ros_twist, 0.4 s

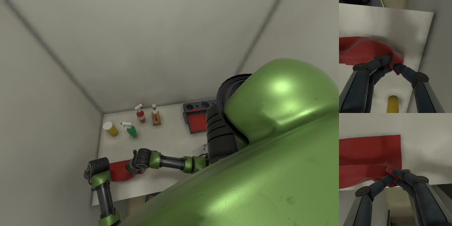R 301 32 942, 0 0 -100, -46 -89 1, 0, tips 0 -12 144, 12 3 146, -12 4 146. L 399 215 943, 0 0 -100, 49 87 0, 0, tips 0 2 145, 12 -15 144, -12 -12 147. Base. Head -38 57. Camera 86 -43 1781, 42 -33 -84, -62 -78 0

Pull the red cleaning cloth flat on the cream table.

right_twist: {linear: {x: 0.052, y: -0.005, z: -0.034}, angular: {x: 0.01, y: 0.00, z: -0.01}}
right_gripper: {position: 0.000}
right_thumb: {thumb_x: 0.000, thumb_y: 0.000, thumb_z: 0.000}
right_index: {index_x: 0.000, index_y: 0.000, index_z: 0.000}
right_middle: {middle_x: 0.000, middle_y: 0.000, middle_z: 0.000}
left_twist: {linear: {x: 0.052, y: -0.011, z: -0.037}, angular: {x: 0.00, y: 0.00, z: 0.00}}
left_gripper: {position: 0.000}
left_thumb: {thumb_x: 0.000, thumb_y: 0.000, thumb_z: 0.000}
left_index: {index_x: 0.000, index_y: 0.000, index_z: 0.000}
left_middle: {middle_x: 0.000, middle_y: 0.000, middle_z: 0.000}
cmd_vel: {linear: {x: 0.000, y: 0.000}, angular: {z: 0.000}}
head: {pan: 0.00, tilt: 0.00}
